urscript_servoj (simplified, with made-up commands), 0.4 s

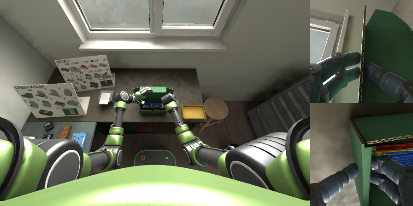R joints -19 4 85 -30 -84 -65, 533 -103 807, 27 24 -93, -6 97 23, 4, tips 0 -10 144, 12 10 147, -12 10 146. L joints -1 1 94 40 -73 -53, 585 31 965, 58 -81 -10, -18 0 -98, 0, tips 0 8 141, 12 -8 143, -12 -6 146. Torso joints 702. Base. Head 0 62. Camera 98 0 1688, 47 0 -88, 0 -100 0
right: servoj([-0.3297, 0.0785, 1.4844, -0.5199, -1.4721, -1.1425])
right: rq_move(248)
right: set_thumb([0.000, -0.010, 0.144])
right: set_index([0.012, 0.010, 0.147])
right: set_middle([-0.012, 0.010, 0.146])
left: servoj([-0.0228, 0.0122, 1.6359, 0.6950, -1.2775, -0.9323])
left: rq_move(255)
left: set_thumb([0.000, 0.008, 0.141])
left: set_index([0.012, -0.008, 0.143])
left: set_middle([-0.012, -0.006, 0.146])
set_torso([0.702])
set_base([0.000, 0.000, 0.0000])
set_head([-0.0008, 1.0819])

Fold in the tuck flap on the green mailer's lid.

right: servoj([-0.3294, 0.0776, 1.4885, -0.5192, -1.4736, -1.1442])
right: rq_move(255)
right: set_thumb([0.000, 0.013, 0.132])
right: set_index([0.012, -0.011, 0.136])
right: set_middle([-0.012, -0.010, 0.136])
left: servoj([-0.0227, 0.0125, 1.6366, 0.6947, -1.2791, -0.9310])
left: set_thumb([0.000, -0.004, 0.135])
left: set_index([0.012, -0.008, 0.144])
left: set_middle([-0.012, 0.025, 0.125])
